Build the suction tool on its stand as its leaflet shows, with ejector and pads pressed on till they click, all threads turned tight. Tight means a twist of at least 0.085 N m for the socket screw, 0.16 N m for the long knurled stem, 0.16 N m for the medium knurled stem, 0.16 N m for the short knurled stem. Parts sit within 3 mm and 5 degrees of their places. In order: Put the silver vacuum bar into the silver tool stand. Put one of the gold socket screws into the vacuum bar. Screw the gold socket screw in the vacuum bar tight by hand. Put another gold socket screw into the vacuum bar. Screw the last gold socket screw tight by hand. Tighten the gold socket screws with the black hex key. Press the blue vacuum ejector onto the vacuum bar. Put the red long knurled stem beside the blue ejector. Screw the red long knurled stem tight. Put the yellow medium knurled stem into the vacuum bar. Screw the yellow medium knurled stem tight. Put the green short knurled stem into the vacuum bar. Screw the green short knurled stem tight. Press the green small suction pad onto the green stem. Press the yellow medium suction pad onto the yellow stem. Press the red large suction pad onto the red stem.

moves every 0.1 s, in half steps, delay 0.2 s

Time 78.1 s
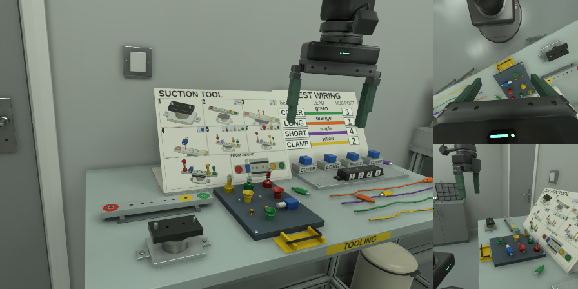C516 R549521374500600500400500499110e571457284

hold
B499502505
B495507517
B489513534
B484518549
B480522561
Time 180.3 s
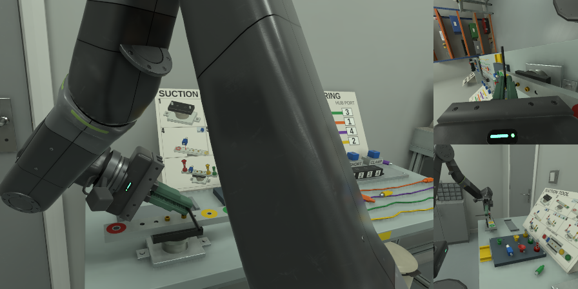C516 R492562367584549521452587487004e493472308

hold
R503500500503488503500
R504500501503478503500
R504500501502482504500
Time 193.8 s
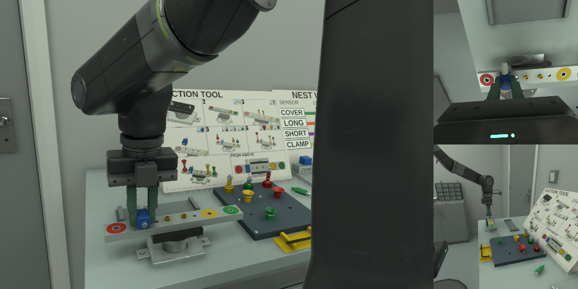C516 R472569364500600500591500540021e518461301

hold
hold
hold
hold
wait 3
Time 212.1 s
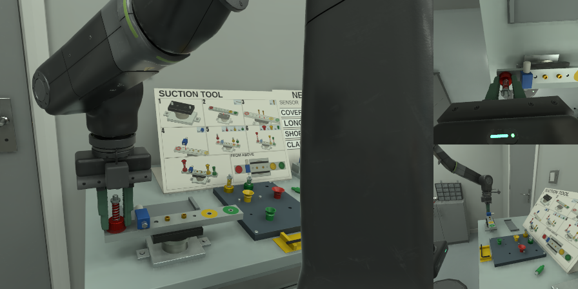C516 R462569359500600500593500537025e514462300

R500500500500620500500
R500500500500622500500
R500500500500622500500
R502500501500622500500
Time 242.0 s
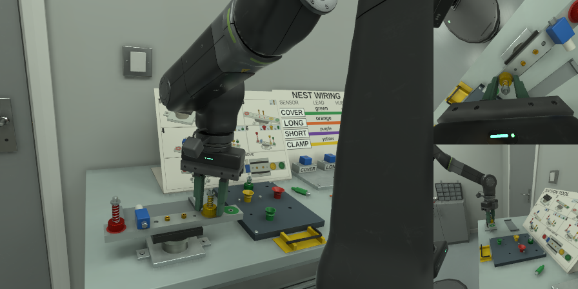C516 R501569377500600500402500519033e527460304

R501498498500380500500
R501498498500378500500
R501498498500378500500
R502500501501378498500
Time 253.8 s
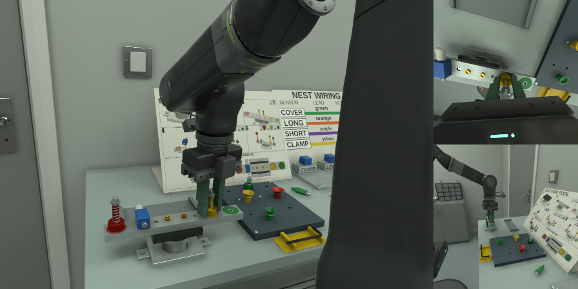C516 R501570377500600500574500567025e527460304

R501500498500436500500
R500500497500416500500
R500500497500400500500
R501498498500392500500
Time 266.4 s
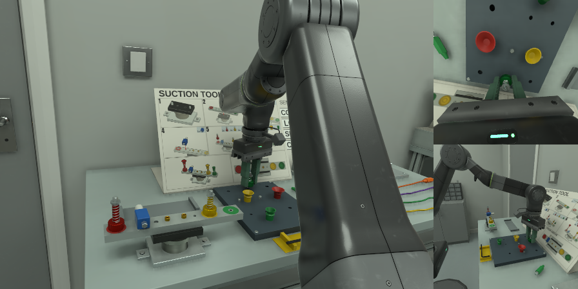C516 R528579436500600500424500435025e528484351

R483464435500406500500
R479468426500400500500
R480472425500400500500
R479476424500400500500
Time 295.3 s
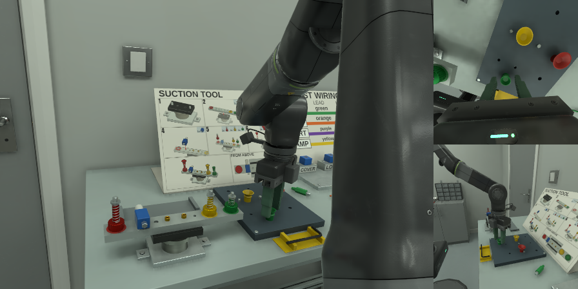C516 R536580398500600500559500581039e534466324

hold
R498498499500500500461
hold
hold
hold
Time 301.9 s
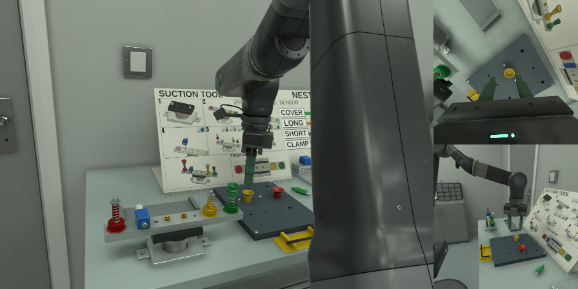C516 R525569417500600499514501599044e529471333

R500500497500498500500
hold
hold
R500516500
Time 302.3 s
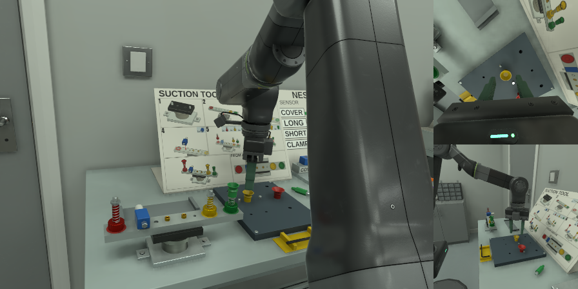C516 R525572418500600500511500599044e528472335

R500534500
R501538498
R500528497
R500516497
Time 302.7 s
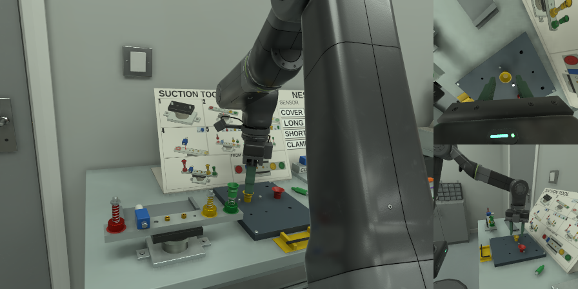C516 R526576418500600500510500599044e528474337

hold
hold
hold
hold
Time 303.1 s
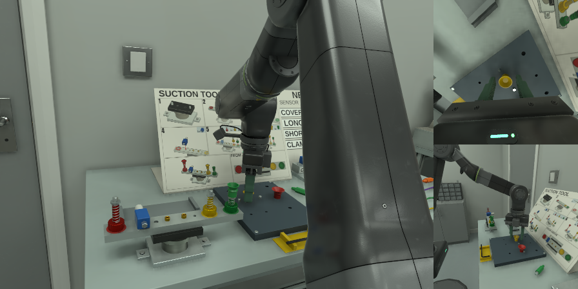C516 R526580418500600500511500599044e528475339

R501498498500500500460
R501498498500500500460
R500498497502500501460
hold
R500498497501500498473
R500500500
hold
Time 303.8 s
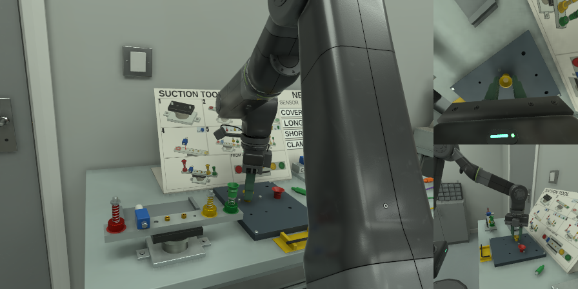C516 R526580418500600500511500599027e528474338

hold
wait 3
R500482497
R498462496
R495444488
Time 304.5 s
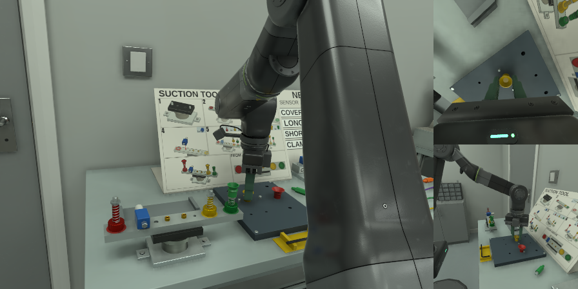C516 R526580418500600500511500599027e528474338

R487434475
R475424455
R466422436
R458428424
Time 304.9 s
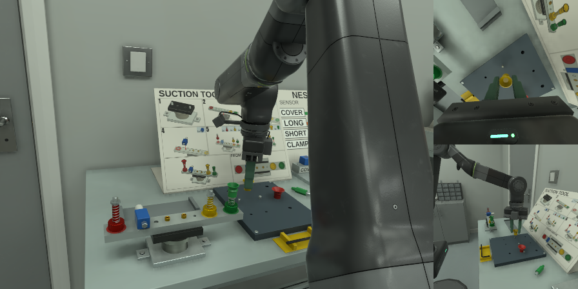C516 R524570416500600500511500599027e528471332

R454436418
R451444413
R449452409
R449468406
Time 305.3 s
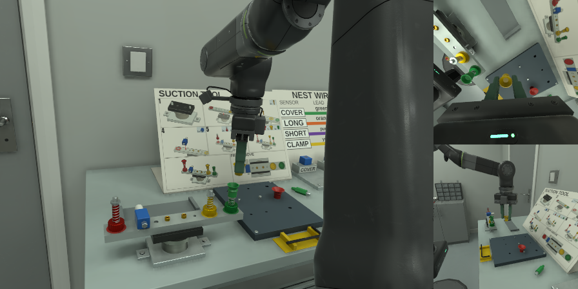C516 R515555401501600501511499599027e529463315

R452484408
R465508433
R480526462
R492524485
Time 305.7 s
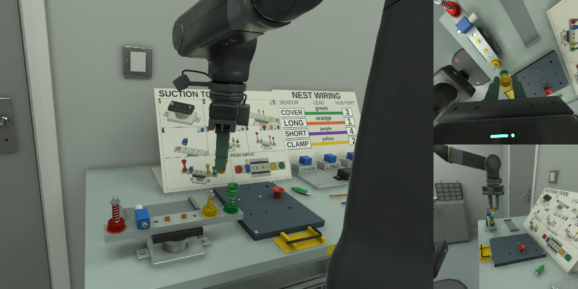C516 R504548382501600501511499599027e531458299

R497510495
hold
hold
R500508500
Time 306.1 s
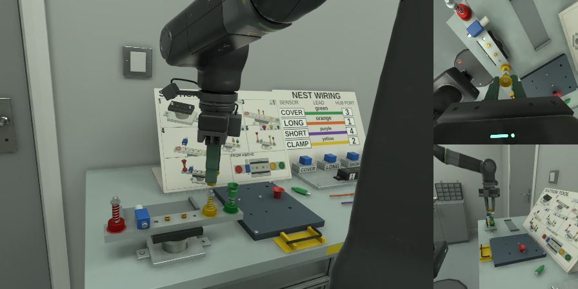C516 R502552377501600500511500599027e531458297

R500516500
R500520500
R501518498
R501512498
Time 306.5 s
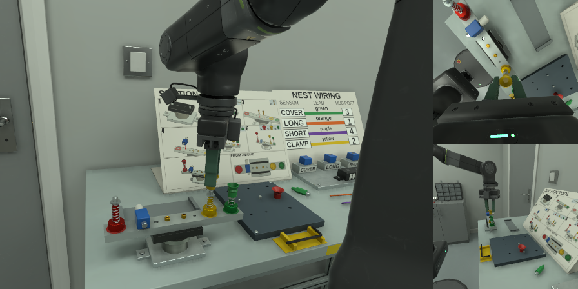C516 R501554377500600500511500599027e531458297

hold
hold
hold
R500504500
R500512500
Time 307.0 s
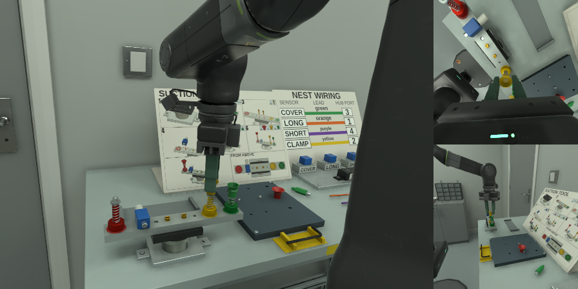C516 R502556377501600500511500599027e530458298

R500516500
R500520500
hold
hold
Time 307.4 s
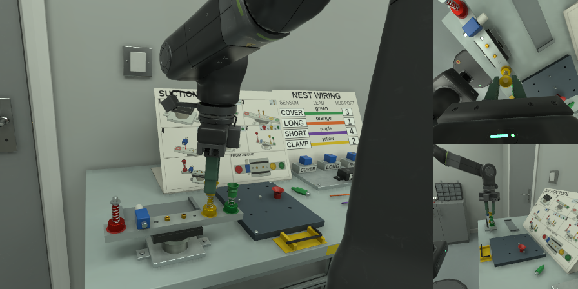C516 R502557377500600501510499599027e530458299

R500508500
R500498500
R500494500
hold
hold
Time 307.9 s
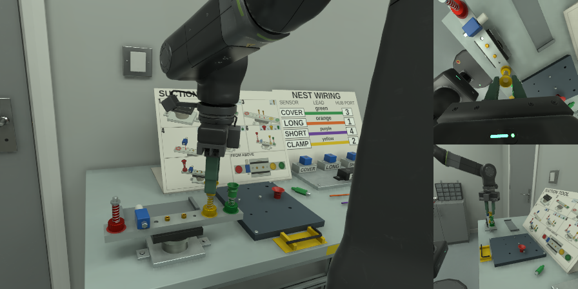C516 R502557377500600500510500599027e530458298

R500494500500500500510
hold
hold
hold
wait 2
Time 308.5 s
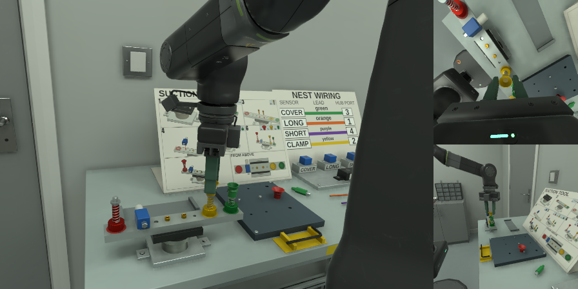C516 R502556377500600500511500599037e530458298

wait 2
R501486498500500500512
R504470501
R520466517
R535474539
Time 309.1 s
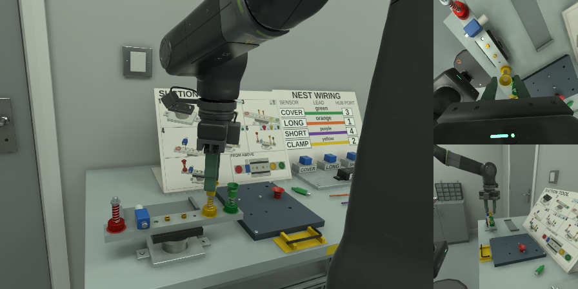C516 R502554377500600500511500599037e530458298

R554492560
R568506575
R575518581
R574524580
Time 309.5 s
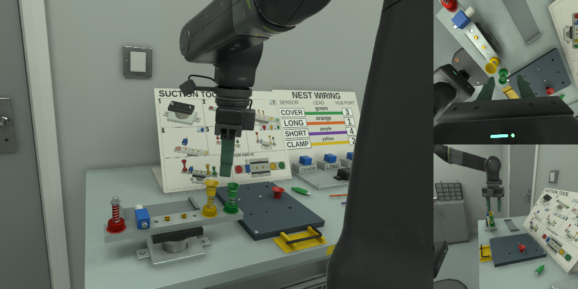C516 R510550387500600500511500599049e531459301

R571530580
R569534579
R571538577
R571540574
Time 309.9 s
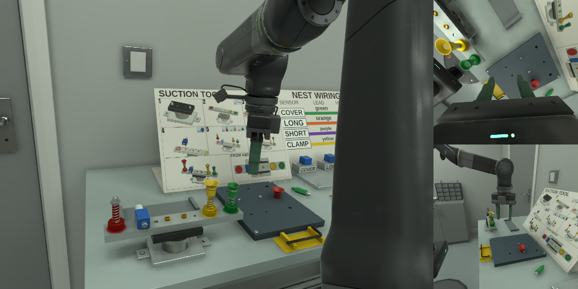C516 R526556404500600499511501599049e531463316

R568544572
R560548565
R543546548
R526540528
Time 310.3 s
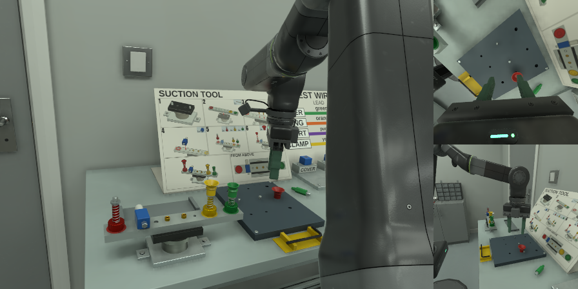C516 R541565420500600499511501599049e534470333

R512522510
hold
R500498497
hold
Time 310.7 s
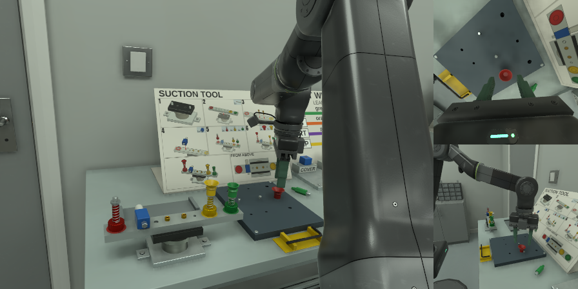C516 R546572426500600500511500599049e537476342

hold
hold
R497498497
hold
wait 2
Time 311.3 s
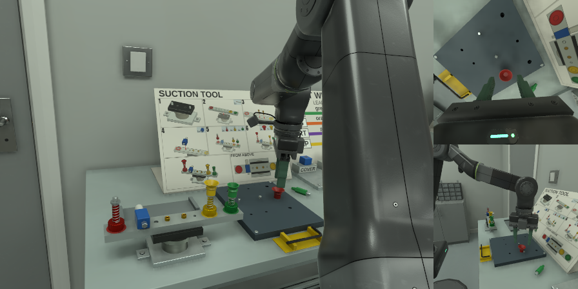C516 R546572426500600500511500599049e537476342

R500516497
R500532497
R498538499
R498530499
R500516497
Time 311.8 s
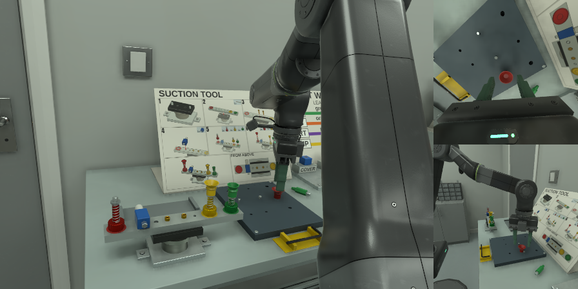C516 R546576426500600500511500599049e536476343

R500504497
hold
hold
R500498497500500500460
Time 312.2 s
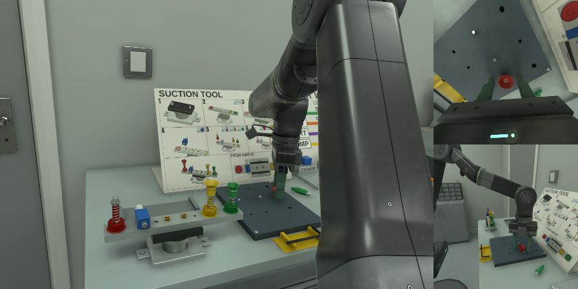C516 R546580426500600500511500599049e536478344

R501498498500500500460
R501498498500500500460
R500500497500500500460
R498500499502500501490
R498498499500500500490
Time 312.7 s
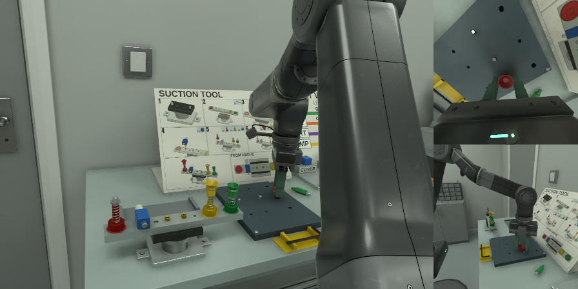C516 R546580426500600500511500599032e536478344

R500498497500500500490
hold
hold
hold
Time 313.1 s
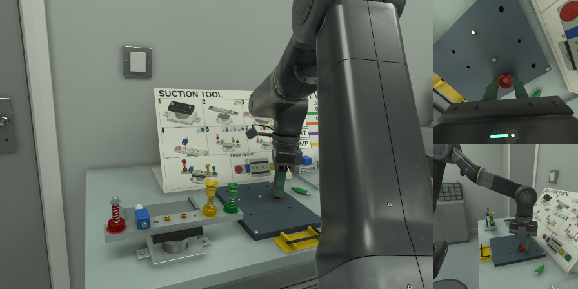C516 R546580426500600500511500599032e536478344

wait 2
R498482499
R495464496
R480450483
R461444466500498500500
R440442448500496500500
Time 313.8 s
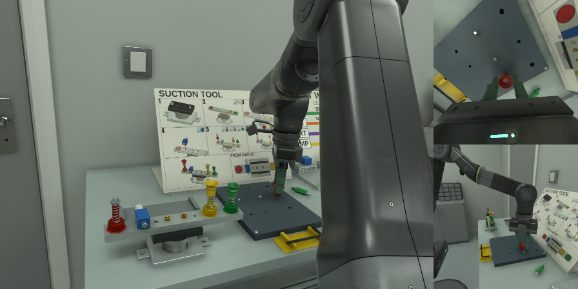C516 R546577426500600500511500599032e536477343

R423442436500494500500
R414446431500494500500
R413450430500494500500
R414454428
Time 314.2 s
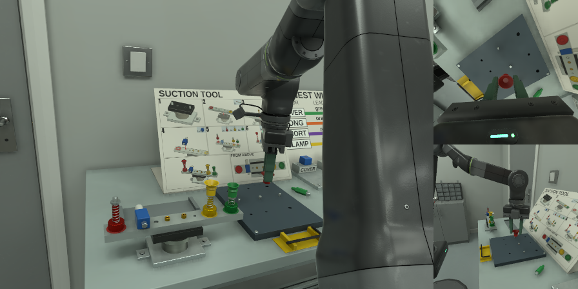C516 R534565416500600501508499600032e532469331

R414456428499496502500
R413458427499494502500
R411460428499494502500
R410462427499494502500
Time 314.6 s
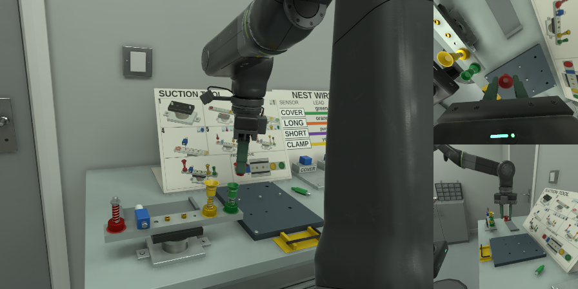C516 R515555401500600501505499600032e528463316

R411466426
R409470424500496500500
R409472424500494500500
R408478426499494502500
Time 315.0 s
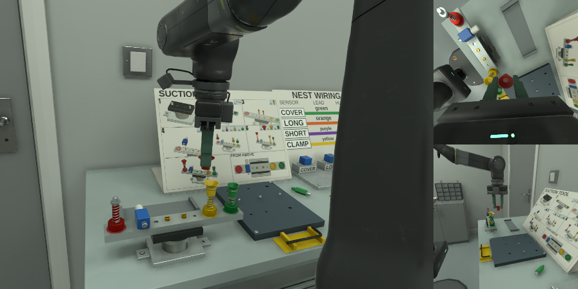C516 R496547386500600501501499600032e527460304

R408484426499496502500
R408496426499496502500
R414510431499494502500
R438530449
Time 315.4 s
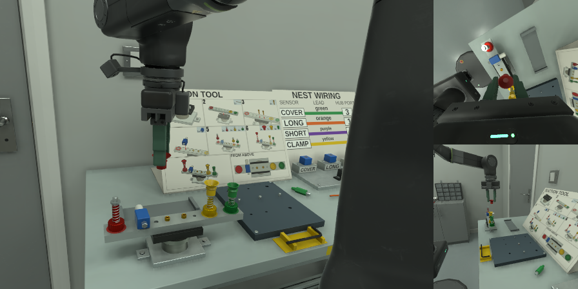C516 R476543371501600501497499600032e525458296

R464538471499498502500
R486528488499498502500
hold
hold
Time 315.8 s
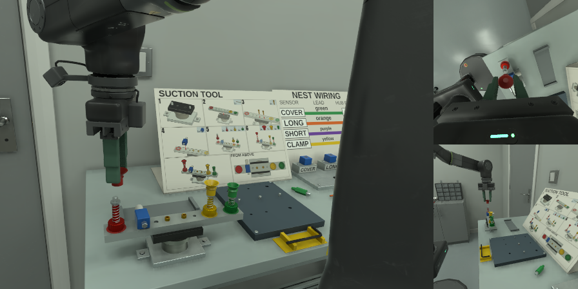C516 R462548360500600500494500600032e521459295

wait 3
R503500500
R504500501
hold
hold
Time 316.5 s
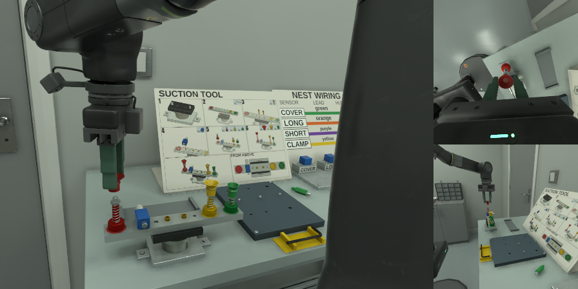C516 R461549359500600500493500600032e520459295

hold
R501508498
R501516498
R501520498
R500518500
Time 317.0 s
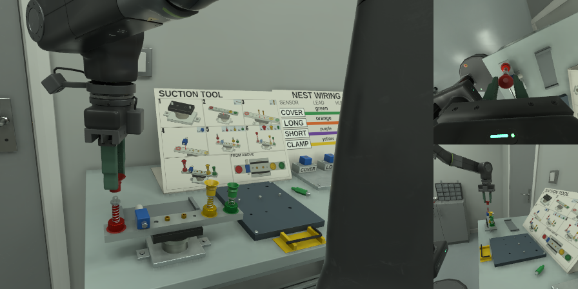C516 R462550360500600500493500600032e520459295

R500510500
hold
hold
R501506498
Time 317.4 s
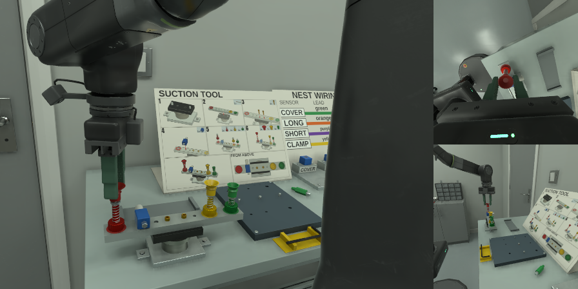C516 R462553360500600500493500600032e519460296

R501512498
R501514498
R501520498
hold
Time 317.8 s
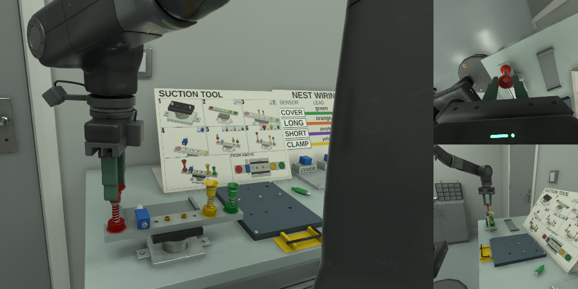C516 R462554360500600500493500600032e519459296

R500520500
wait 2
R500514500
R500506500
R500500500
R501496498
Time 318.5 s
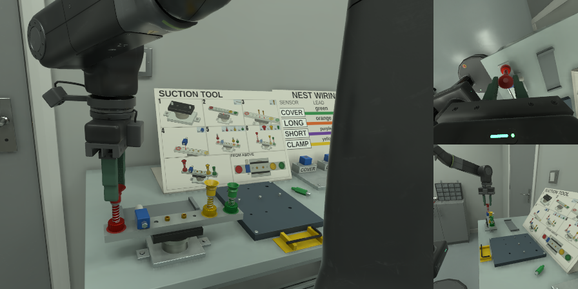C516 R462554360500600500493500600032e519460296

R501494498
hold
hold
R501494498500500500510
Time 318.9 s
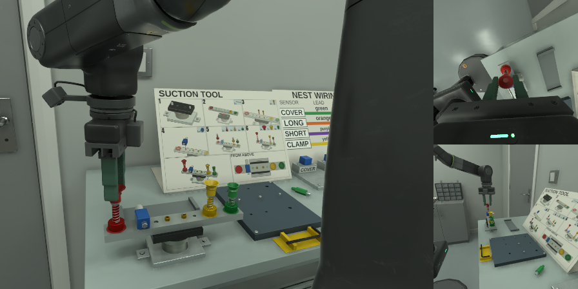C516 R462554360500600500493500600032e519460296

hold
hold
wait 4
R503498500
hold
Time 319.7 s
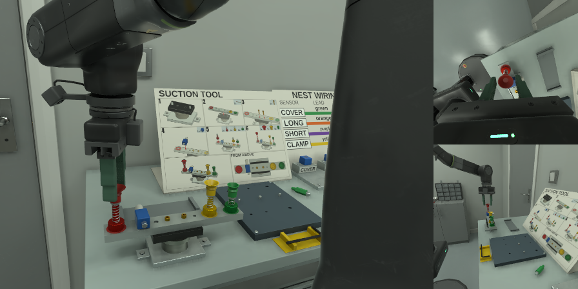C516 R462553360500600500493500600042e519459296

hold
R501500498
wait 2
R501484498500500500503
R503468500
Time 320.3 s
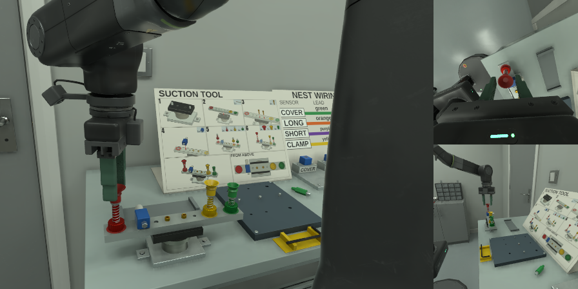C516 R462553360500600500493500600042e519460296

R515454505
R531446513
R553440522
R570438532
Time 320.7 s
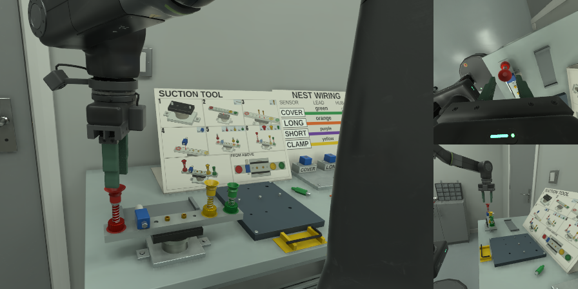C516 R463546360500600500493500600045e521459295

R582444537
R586448538
R586454538
R582458537
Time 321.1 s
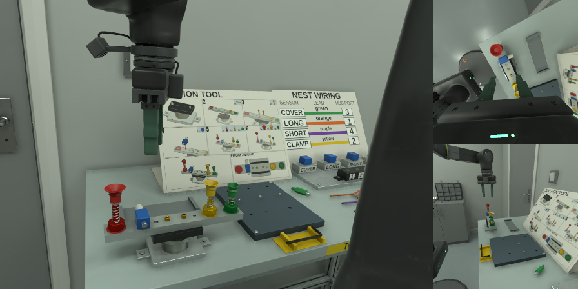C516 R478534367500600500493500600045e528457292

R566468531
R548478521
R525488511
R509496502
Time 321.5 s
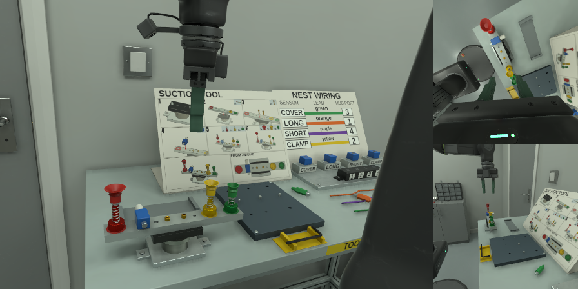C516 R494526374500600500493500600045e533457291

hold
hold
hold
hold
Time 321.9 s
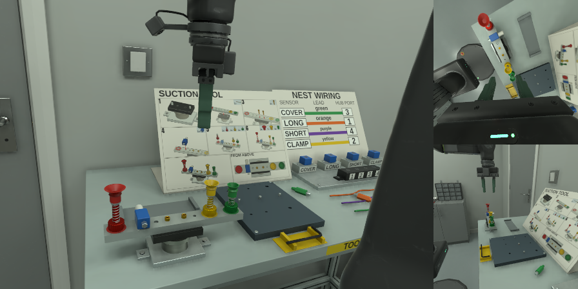C516 R496525375500600500493500600045e534457291

hold
hold
hold
hold
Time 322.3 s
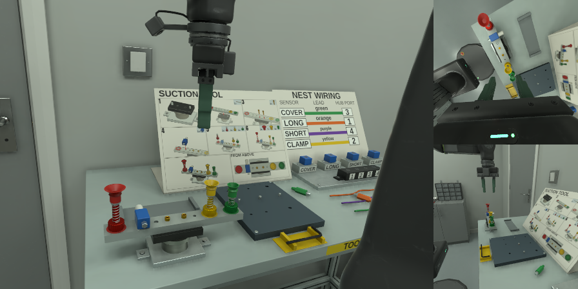C516 R496525375500600500493500600045e534457291

hold
hold
